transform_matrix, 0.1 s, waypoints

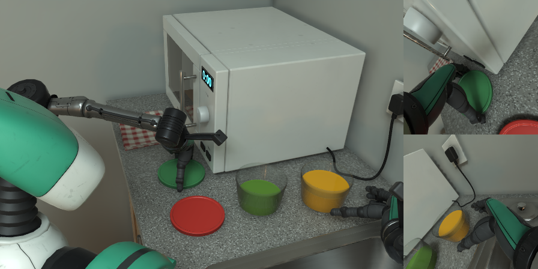R 562 -456 53, 44 79 -43, 87 -49 0, 96, tips 15 -12 123, 21 106 124, 4 106 125, -13 107 122, -28 104 102. L 544 -51 9, 1 5 -100, -94 -34 -2, 96, tips 16 22 117, 21 -110 122, 4 -114 122, -13 -107 121, -28 -103 103. Camera -150 -443 603, 77 38 -52, 45 -89 1
right matrix: 0.205 0.874 0.440 0.562 0.373 -0.486 0.790 -0.456 0.905 0.002 -0.426 0.053; gripper: 0.096; thumb: 0.015 -0.012 0.123; index: 0.021 0.106 0.124; middle: 0.004 0.106 0.125; ring: -0.013 0.107 0.122; little: -0.028 0.104 0.102
left matrix: 0.340 -0.941 0.008 0.544 -0.940 -0.339 0.046 -0.051 -0.041 -0.023 -0.999 0.009; gripper: 0.096; thumb: 0.016 0.022 0.117; index: 0.021 -0.110 0.122; middle: 0.004 -0.114 0.122; ring: -0.013 -0.107 0.121; little: -0.028 -0.103 0.103

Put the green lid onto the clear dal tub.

right matrix: 0.205 0.874 0.440 0.567 0.373 -0.486 0.790 -0.442 0.905 0.002 -0.426 0.053
left matrix: 0.328 -0.945 -0.002 0.544 -0.944 -0.328 0.042 -0.051 -0.040 -0.012 -0.999 0.019; thumb: 0.015 0.020 0.118; index: 0.021 -0.106 0.123; middle: 0.004 -0.110 0.123; ring: -0.012 -0.105 0.121
